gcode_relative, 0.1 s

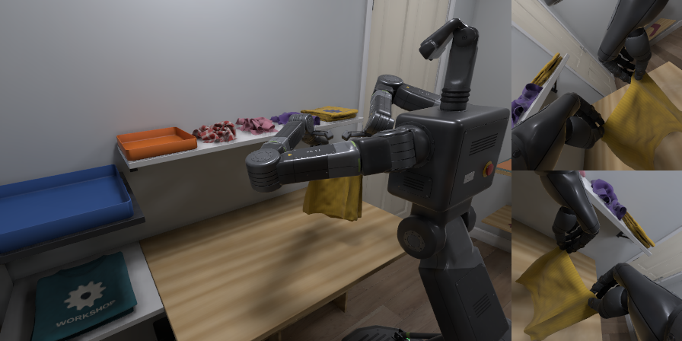R 287 30 1115, 12 -13 -98, 92 -35 16, 0, tips 17 38 125, 22 54 126, 4 52 127, -13 47 122, -28 48 109. L 390 110 1114, 13 -13 -98, -25 96 -16, 0, tips 16 -39 123, 22 -53 126, 4 -50 125, -13 -47 122, -27 -49 109. Base. Camera -410 877 1493, 81 -47 -35, -52 -85 -5

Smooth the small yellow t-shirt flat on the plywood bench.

T1 G91 G1 X3.4 Y-5.6 Z16.2 A-1.0 B-1.0 C2.9 S0.0
T2 G91 G1 X-1.7 Y-0.9 Z16.1 A-1.1 B-1.0 C2.9 S0.0
